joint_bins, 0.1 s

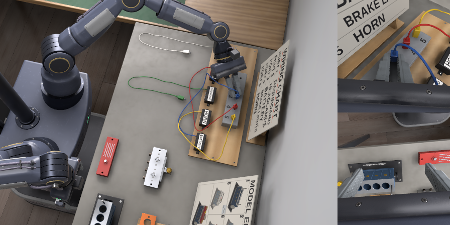R joints -28 -15 -9 115 -21 87 21, 271 -239 172, 0 0 -100, 0 100 0, 110. L joints 27 50 25 61 19 49 95, 696 227 63, 48 -68 -56, -82 -58 -1, 12. Torso joints 329. Base. Camera 604 -426 1420, -8 36 -93, 97 23 0

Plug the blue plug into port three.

128 128 128 128 128 128 128 255 128 128 128 128 128 128 128 0 128 128 128 128
